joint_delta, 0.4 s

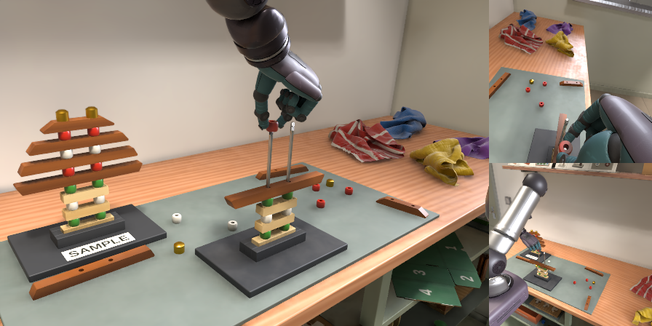R joints 4 47 52 108 111 -89 15, 464 105 248, 40 -11 -91, -27 -96 0, 6, tips 15 31 124, 16 59 125, 6 45 63, -10 42 56, -22 42 51. Torso joints 852. Base. Camera 29 537 394, 71 -62 -33, -64 -77 4

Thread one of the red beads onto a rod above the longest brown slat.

R480544472498471519533494t502511497i501490497m500500499r500500500l500500500 B500500500
